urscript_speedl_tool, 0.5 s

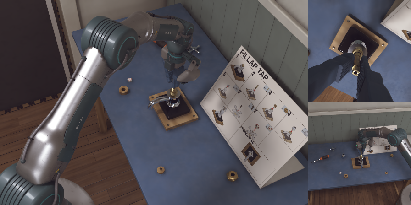R 71 1018 948, -1 100 0, 64 0 -77, 12. Base. Camera 2000, -1 77 64, 100 1 0

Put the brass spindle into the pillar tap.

speedl(in_tool([0.001, 0.002, 0.025, 0.00, 0.00, 0.00]), a=5)
rq_move(255)
set_base([0.000, 0.000, 0.000])
